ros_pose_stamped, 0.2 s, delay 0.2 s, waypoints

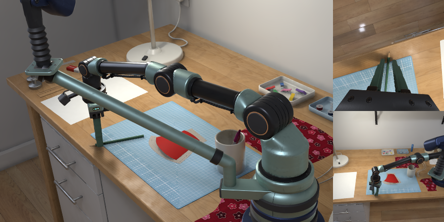R 335 513 742, 3 5 -100, 92 39 5, 22. Camera -932 16 1578, 85 20 -49, 18 -98 -8
pose: {position: {x: 0.3355, y: 0.5132, z: 0.7424}, orientation: {x: -0.553, y: -0.833, z: -0.032, w: 0.000}}
gripper: {position: 0.0220}

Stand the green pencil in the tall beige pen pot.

pose: {position: {x: 0.3356, y: 0.5146, z: 0.7354}, orientation: {x: -0.553, y: -0.832, z: -0.032, w: 0.003}}
gripper: {position: 0.0000}
